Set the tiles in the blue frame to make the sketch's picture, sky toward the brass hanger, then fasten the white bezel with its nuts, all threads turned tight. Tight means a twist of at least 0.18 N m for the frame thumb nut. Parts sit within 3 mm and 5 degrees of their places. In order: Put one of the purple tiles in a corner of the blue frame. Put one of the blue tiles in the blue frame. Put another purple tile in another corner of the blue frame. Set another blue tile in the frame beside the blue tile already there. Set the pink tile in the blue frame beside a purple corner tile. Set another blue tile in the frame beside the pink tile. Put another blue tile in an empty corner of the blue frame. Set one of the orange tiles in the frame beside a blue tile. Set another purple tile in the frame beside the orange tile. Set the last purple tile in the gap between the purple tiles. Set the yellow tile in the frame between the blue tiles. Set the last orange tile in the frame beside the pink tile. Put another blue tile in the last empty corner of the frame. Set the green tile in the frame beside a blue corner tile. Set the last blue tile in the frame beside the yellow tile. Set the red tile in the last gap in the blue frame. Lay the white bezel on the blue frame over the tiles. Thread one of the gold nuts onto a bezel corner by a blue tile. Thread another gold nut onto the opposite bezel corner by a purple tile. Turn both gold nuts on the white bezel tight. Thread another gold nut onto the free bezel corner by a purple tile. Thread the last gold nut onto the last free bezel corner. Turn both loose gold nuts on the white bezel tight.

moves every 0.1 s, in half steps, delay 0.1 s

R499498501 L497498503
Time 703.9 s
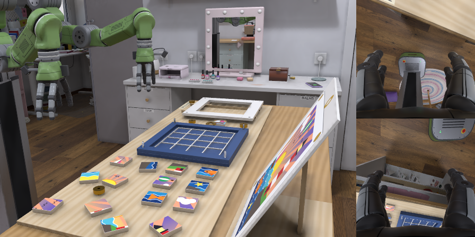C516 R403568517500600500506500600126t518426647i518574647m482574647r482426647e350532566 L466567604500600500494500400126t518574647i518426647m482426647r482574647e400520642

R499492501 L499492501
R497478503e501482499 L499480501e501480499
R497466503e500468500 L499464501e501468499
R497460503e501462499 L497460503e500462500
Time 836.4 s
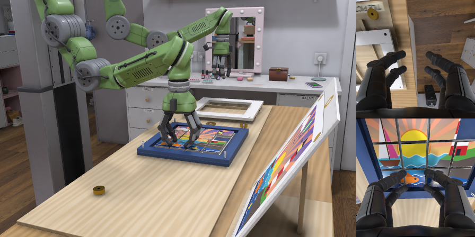C516 R499587494500600500593500463038t518473646i518527647m482527647r482473646e432543528 L548568655500600500545500589039t518527647i518472646m482472646r482528647e474527644

R503470540500454500500i500506500m500507500r500493500
R511470572500432500500i500505500
R514472600500416500500 L499498501
R517482620500408500500
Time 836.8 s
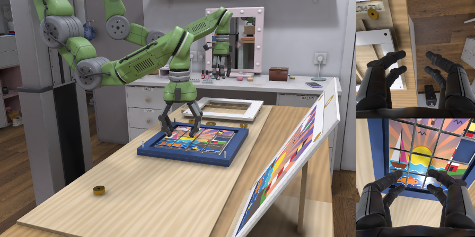C516 R501580505501600500600499501051t518466646i518533647m482534647r482466646e432542534 L548568655500600500545500589039t518527647i518472646m482472646r482528647e474527644

R519492627501406501500
R520498628501406501500
R520500628500406500500
R519500630500406500500
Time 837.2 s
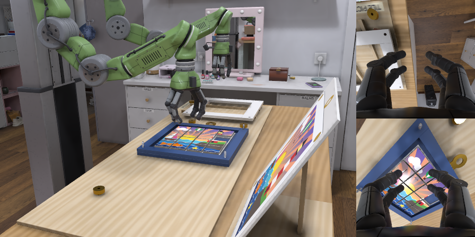C516 R505579532500600499577500564052t518466646i518534647m482534647r482466646e433541543 L548568655500600500545500589039t518527647i518472646m482472646r482528647e474527644

R517498628501408501500
R519498627503408500500
R520498628503408500500
R520498628503408500500
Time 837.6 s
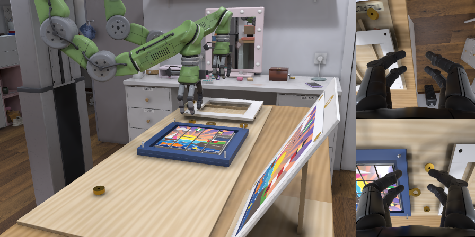C516 R509579560500600499519501598052t518466646i518534647m482534647r482466646e437538552 L548568655500600500545500589039t518527647i518472646m482472646r482528647e474527644

R519498627503408500500
R519498627501408499500
R519498627501408499500
R517504623501406499500
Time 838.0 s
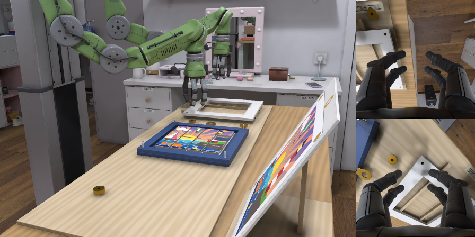C516 R514579587499600499453501588052t518466646i518534647m482534647r482466646e444533564 L548568655500600500545500589039t518527647i518472646m482472646r482528647e474527644

R517508612504410499500
R512508582504424499500
R508504552503440497500
R502500524501466499500
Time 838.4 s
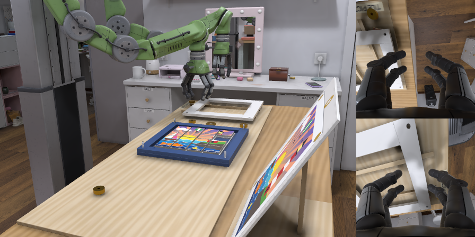C516 R517581608499600499411500545052t518466646i518534647m482534647r482466646e449526574 L548568655500600500545500589039t518527647i518472646m482472646r482528647e474527644

R500498506501488499500
hold
hold
hold
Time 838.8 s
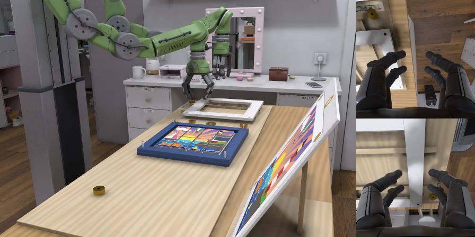C516 R518581610500600500407500535052t518466646i518534647m482534647r482466646e450526574 L548568655500600500545500589039t518527647i518472646m482472646r482528647e474527644

hold
R497498497
R496498496
hold
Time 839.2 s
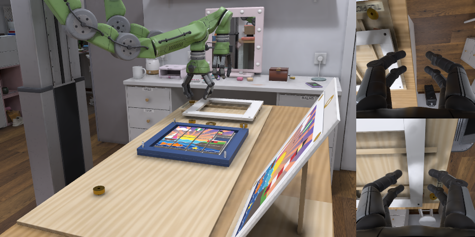C516 R518581610500600500407500536052t518466646i518534647m482534647r482466646e449526574 L548568655500600500545500589039t518527647i518472646m482472646r482528647e474527644

hold
hold
R496524499
R494548497
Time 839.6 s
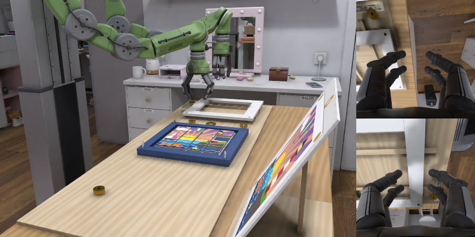C516 R518583610500600500407500536052t518466646i518534647m482534647r482466646e449527574 L548568655500600500545500589039t518527647i518472646m482472646r482528647e474527644

R494548497
R497532500t500502500i500497500m500497500r500502500
R497518500t500505500i500495500m500495500r500505500
R497510497m500495500
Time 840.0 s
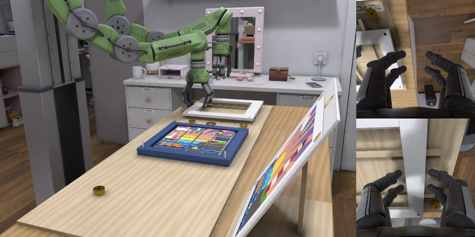C516 R517591610500600500407500536049t518467646i518532647m482532647r482467646e449528574 L548568655500600500545500589039t518527647i518472646m482472646r482528647e474527644

R497504497t500505500i500495500m500495500r500505500
Rt500505500i500495500m500495500r500505500
Rt500505500i500495500m500495500r500505500
Rt500499500i500495500m500495500r500505500
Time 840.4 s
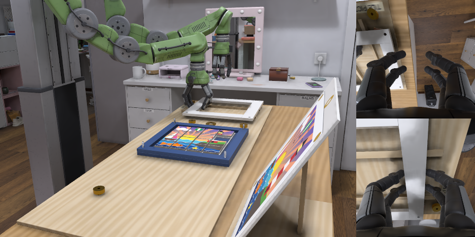C516 R517592610500600500407500536038t518472647i518527647m482527647r482472647e449529574 L548568655500600500545500589039t518527647i518472646m482472646r482528647e474527644

Rt500504499i500494499m500493498r500506499
Rt500514496i500481494m500480493r500519494
Rt500523492i500470487m500469487r500531488
Rt500525490i500467485m500466485r500534485
R497494500500500497500
R497490500498500493500
